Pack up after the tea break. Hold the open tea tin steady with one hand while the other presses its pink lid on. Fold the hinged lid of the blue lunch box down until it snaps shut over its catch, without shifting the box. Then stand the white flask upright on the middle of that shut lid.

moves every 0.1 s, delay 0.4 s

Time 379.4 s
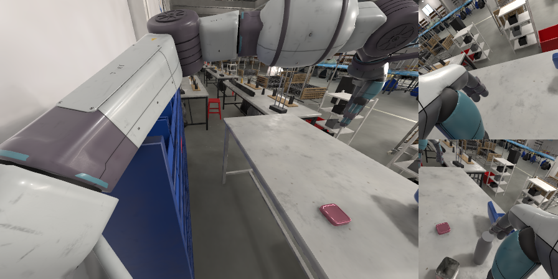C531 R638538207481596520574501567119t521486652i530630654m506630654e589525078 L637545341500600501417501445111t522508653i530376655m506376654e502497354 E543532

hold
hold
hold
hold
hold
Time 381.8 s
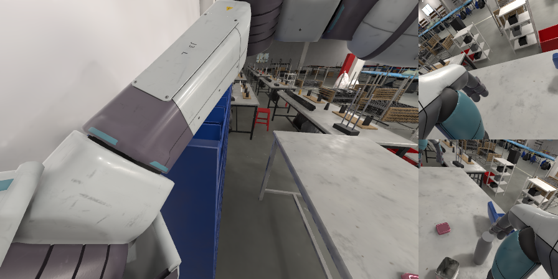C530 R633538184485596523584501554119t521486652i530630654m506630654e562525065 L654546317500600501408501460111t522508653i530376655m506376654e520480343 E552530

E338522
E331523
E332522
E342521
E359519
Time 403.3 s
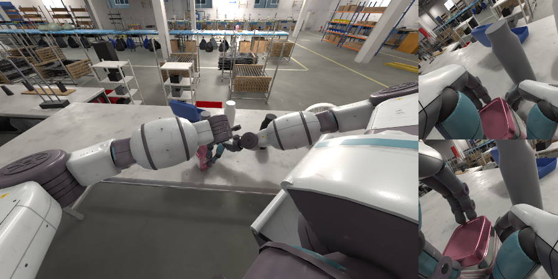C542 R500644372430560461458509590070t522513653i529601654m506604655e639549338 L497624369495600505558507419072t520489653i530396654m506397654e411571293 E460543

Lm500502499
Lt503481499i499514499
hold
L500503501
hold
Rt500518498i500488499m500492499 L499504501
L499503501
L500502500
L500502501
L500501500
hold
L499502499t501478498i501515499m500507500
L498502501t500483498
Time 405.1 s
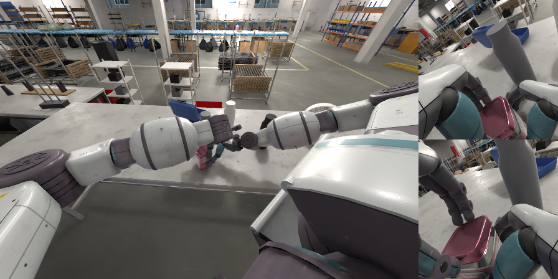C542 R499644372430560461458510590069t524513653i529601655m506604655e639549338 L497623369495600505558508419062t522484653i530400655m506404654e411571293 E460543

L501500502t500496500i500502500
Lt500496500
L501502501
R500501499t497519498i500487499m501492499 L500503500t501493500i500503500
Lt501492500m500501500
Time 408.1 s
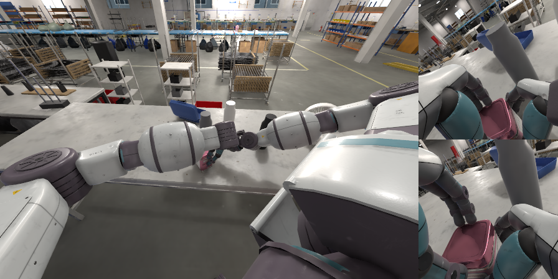C542 R499644372430560461458510590069t522513653i530601655m506604655e639549338 L498626369487598511559517421065t522487653i530402655m506401654e414571295 E460543

R500501501 L500501501500500500500
hold
L499501502
hold
hold
L500500501
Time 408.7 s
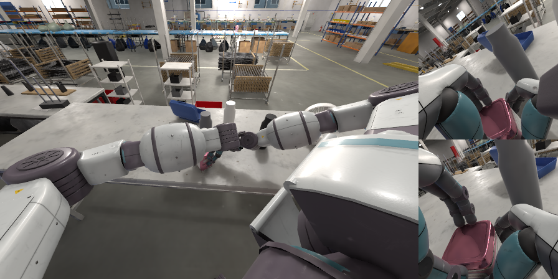C542 R500644372430560461458510590069t522513653i530601655m506604655e639549337 L498626369486598512559518421065t522487653i530402655m506401654e415571295 E460543

hold
hold
hold
Rt499515499i499490499m500494499 Lt500495500i499503499
Rt500505500i500497500m500498500 Lt500498500i500501500
Rt500499500i500501500m500501500 L499501501t500501500i500499500
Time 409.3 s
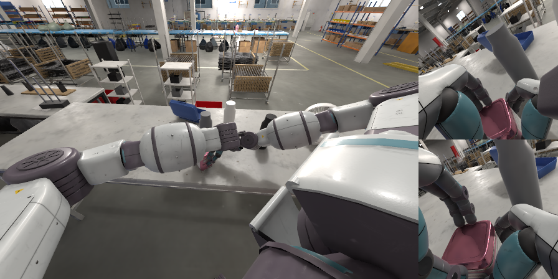C542 R500644372430560461458510590070t522513653i530601655m506604655e639549337 L498625369486598512559517421066t522487653i530402655m506401654e415571295 E460543

Lm500499500
Rt499499500i500501500m500501500 Lt500501500i500498500m500498500
Rm500501500 Lt500501500i500498500
Rt500497500i500503500m500503500 Lt500503500i500496500m500496500
Rt500494500i500508500m500506500 Lt500506500i500492500m500491500
Rt500491500i500510500m500509500 Lt500510500i500489500m500488500
Rt500490500i500511500m500510500 Lt500510500i500488500m500488500
R500500500t500490500i500510500m500510500 Lt500506500i500491500
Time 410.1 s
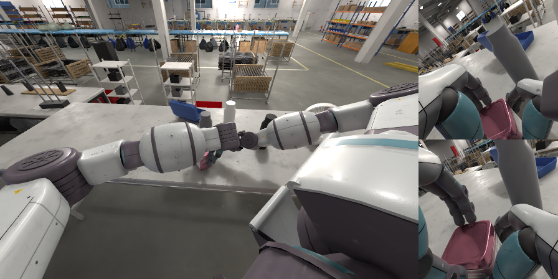C542 R500644372430560461458510590074t522510653i530603655m506606655e639549337 L498625369486598512559517421070t522490653i530400655m506399654e415571295 E460543

Rt500494500m500505500 Lt500501500
hold
hold
hold
L500500500
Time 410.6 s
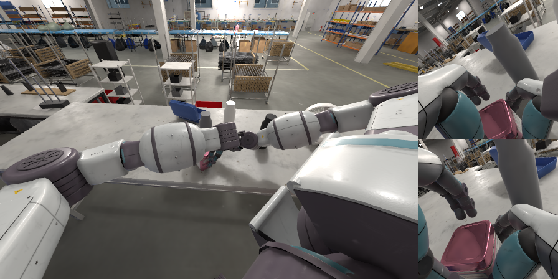C542 R500644372430560461458510590102t522497653i530619655m506620655e639549337 L498626369486598512559517421096t522501653i530385655m506385654e415571295 E460543

L500497500
L500487500
L498477502
L489473511500496500500
R500499500 L478477522500493500500e497485502
R503493502 L473488527500491499500e497489501
R507486504 L472497528500491499500
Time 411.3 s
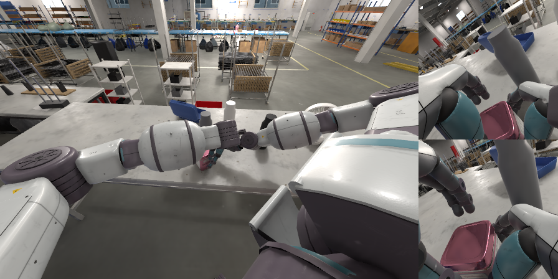C542 R500644372430560461458510590105t522496653i530620655m506620655e639549337 L497621369486598512559517421096t522500653i530384655m506384654e414569295 E460543

R510481505 L472503527500491500500
R514469508e516489480 L467503530501490500500
R519458510e520488473 L461504533501488500500e500498501
R520450511500501499500e522487469 L455504533501487500500e500498500
R517445509500502498500 L453504531501487500500e500498500
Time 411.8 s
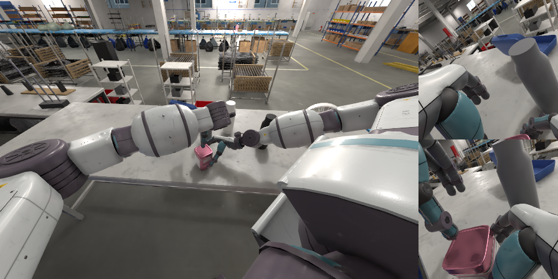C542 R502639373430560461458510590104t522496653i530620655m506620655e642548333 L485615382486599509570516431096t522500653i530384655m506384654e414566295 E460543

R512444506499504497500 L451505528501487499500e499500499
R507443503499506496500 L450506526501487499500e499500500
R502441501499507494500 L448505523502487500500e499500500
R500441500499507493500 L447505521502487500500e499499500
R498441501498508493500 L446505518501488500500
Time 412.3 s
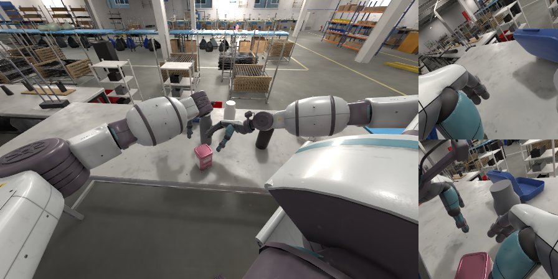C542 R511614378430561463461511592104t522496654i530620655m506620655e652540319 L462617398485599505584515448096t522500653i530384655m506384654e414565296 E460543

R496445505498509493500 L446505515501488500500
R488458517498511491500 L446506512501487501500
R479474531498514489500 L445507510501487501500
R472492543497515488500 L444507508501488500500e498498500
R469504549497515488500 L444507504501488500500e497497499
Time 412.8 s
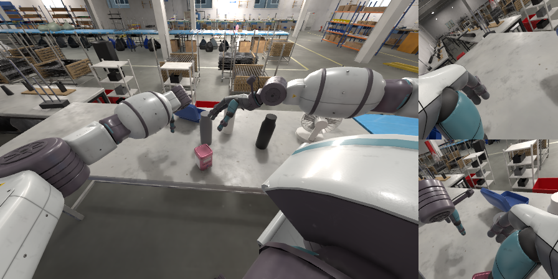C542 R511584379433569471477517596104t522496654i530620655m506620655e655535313 L435620408486599502594514469096t522500653i530384655m506384654e414565296 E460543

R467509550498515488500 L449505501501489501500e498497500
R467509548499514488500 L457504500501490501500
R468510547498514488500 L465504499501492501500
R468511548498514488500 L473503499500494500500
R467514548499513489500 L484502500500497500500
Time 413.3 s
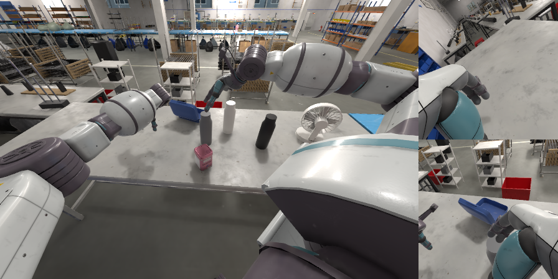C542 R499579400442580484506524597104t522496654i530620655m506620655e637541340 L407623411486599500599514490096t522500653i530384655m506384654e414564295 E460543

R467517548499512489500e437510538
R468518548499511490500
R469517547499510491500
R469520546499510491500
R468521547499509492500
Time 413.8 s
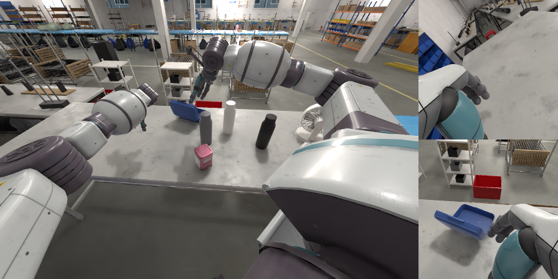C542 R484585426455589493534524591104t522496654i530620655m506620655e606549364 L395625411486599498599514499096t522500653i530384655m506384654e415564296 E460543

R468521548500509492500 L499500500
R470521546500509492500
R474524538500508493500
R480528528500506494500
R489531515
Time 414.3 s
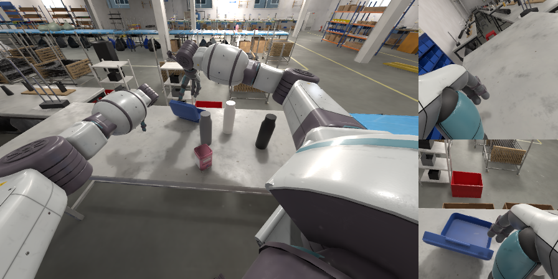C542 R469594451468595496552521583104t522496654i530620655m506620655e574552376 L395625411486599499599514499096t522500653i530384655m506384654e415564296 E460543

R496529506 L501500500
R500519501
R500508500 L502500500
hold
R499501499
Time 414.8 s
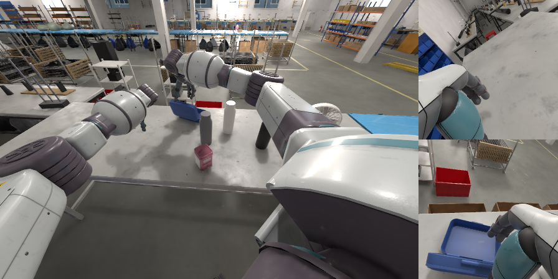C542 R462607464475597497561518577104t522496654i530620655m506620655e555555378 L395625411486599499599514499096t522500653i530384655m506384654e415564296 E460543

hold
hold
L500499501
L500500501
hold
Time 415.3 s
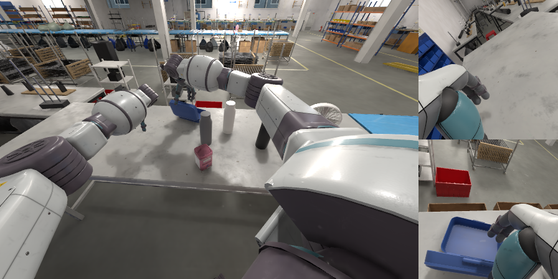C542 R461609464475597498561517578104t522496654i530620655m506620655e555556378 L395625411486599499599514499096t522500653i530384655m506384654e415565297 E460543

hold
hold
R500515499
R500530499500499500500
R500541499
R501538503501499501500
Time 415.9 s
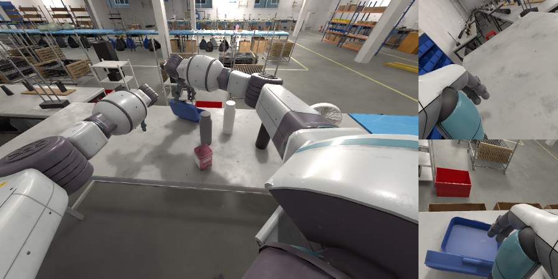C542 R461609464475597498561517578104t522496654i530620655m506620655e554556378 L395625411486599499599514499096t522500653i530384655m506384654e416564297 E460543

R506524513501500502500
R512507522501501502500
R514496525501504504500
R514496522501505505500
R513498518502506506500
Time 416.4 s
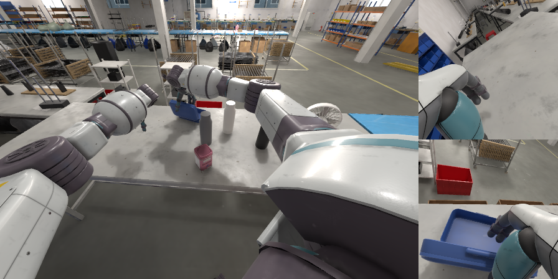C542 R462625464475597498559517579104t522496654i530620655m506620655e555563377 L395625411486599499599514499096t522500653i530384655m506384654e416564297 E460543

R512497515503507506500
R511497513503507506500
R511497512502507506500
R510496511502507506500
R508496509503507506500
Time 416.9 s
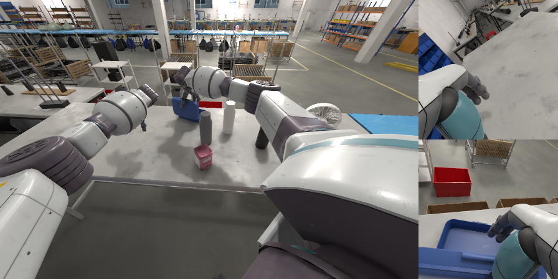C542 R468624476467594502564521574105t522496653i530620655m506620655e556562377 L395625411486599499599514499096t522500653i530384655m506384654e415564297 E460543

R507496507503508506500
R507496505503508506500
R508495505503508506500
R508496506503509506500 L500499500
R509501509503509506500
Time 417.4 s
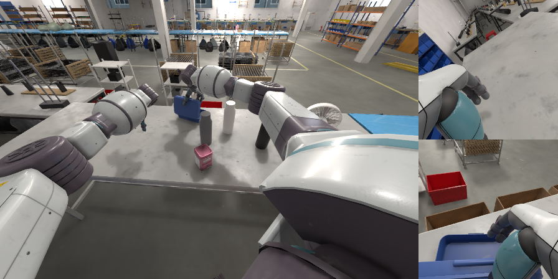C542 R473622482458590511570525567105t522496653i530620655m506620655e560563377 L395625411486599499599514499096t522500653i530384655m506384654e415564297 E460543

R510507512503509505500
R511515516503508504500
R510520519503506503500
R509525518502503502500
R507525515
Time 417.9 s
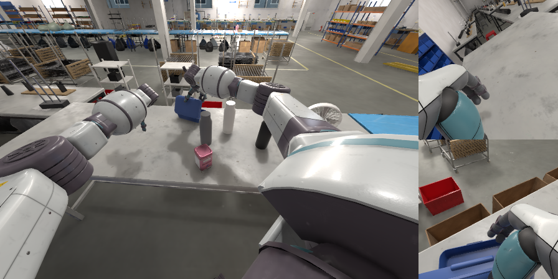C542 R477620486451584523577530556105t522496653i530620655m506620655e564564376 L395624411486599499599514499096t522500653i530384655m506384654e416564297 E460543

R507520515
R508515517
R508512517
R508511516
R506510514
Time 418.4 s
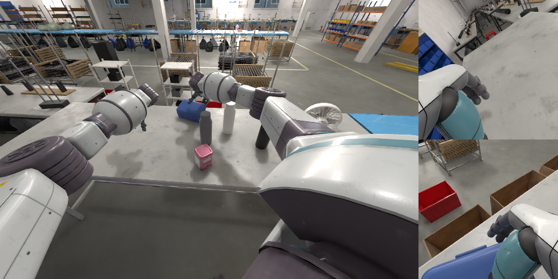C542 R481631494449582528580531552105t522496653i530620655m506621655e559569376 L395625411486599499599514499096t522500653i530384655m506384654e415564297 E460543

R504509512
R503509508
R502509505
R502509502
R501509501
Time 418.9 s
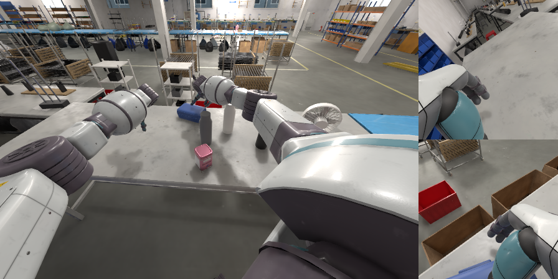C542 R485637503449582528579531552105t522496653i530620655m506620655e551571376 L395625411486599499599514499096t522500653i530384655m506384654e416564297 E460543

hold
hold
Rt498502500
Rt497503500
R498501501
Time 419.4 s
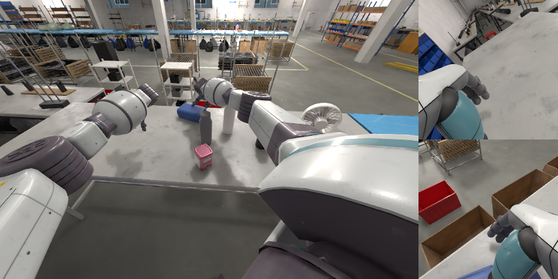C542 R486641505449581529579531552106t523494653i530620655m506620655e549572376 L395624411486599499599514499096t522500653i530384655m506384654e416564297 E460543

R499489502t496504500
R501474502
R506458499
R512451491501501498500t501499500
R519453481501500497500
